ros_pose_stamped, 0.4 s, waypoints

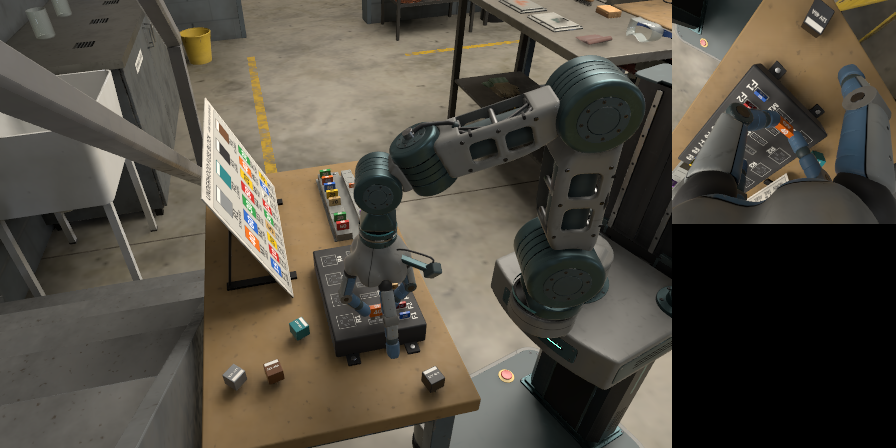R 450 -74 88, 0 0 -100, 96 -28 0, 23, tips 0 -20 156, 97 0 156, 0 22 157, -97 0 155. Base. Camera 760 437 745, -33 -71 -62, -89 46 -5
pose: {position: {x: 0.4496, y: -0.0738, z: 0.0880}, orientation: {x: -0.799, y: -0.601, z: 0.002, w: 0.000}}
gripper: {position: 0.0225}
thumb: {thumb_x: 0.0000, thumb_y: -0.0199, thumb_z: 0.1562}
index: {index_x: 0.0971, index_y: 0.0000, index_z: 0.1556}
middle: {middle_x: 0.0000, middle_y: 0.0216, middle_z: 0.1566}
ring: {ring_x: -0.0973, ring_y: 0.0000, ring_z: 0.1553}
base: {forward: 0.0000, left: 0.0000, turn_left: 0.000}

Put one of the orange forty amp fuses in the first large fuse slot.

pose: {position: {x: 0.4497, y: -0.0743, z: 0.0863}, orientation: {x: -0.799, y: -0.602, z: 0.000, w: 0.001}}
gripper: {position: 0.0075}
thumb: {thumb_x: 0.0000, thumb_y: 0.0016, thumb_z: 0.1444}
index: {index_x: 0.0972, index_y: 0.0000, index_z: 0.1556}
middle: {middle_x: 0.0000, middle_y: -0.0119, middle_z: 0.1349}
ring: {ring_x: -0.0974, ring_y: 0.0000, ring_z: 0.1552}
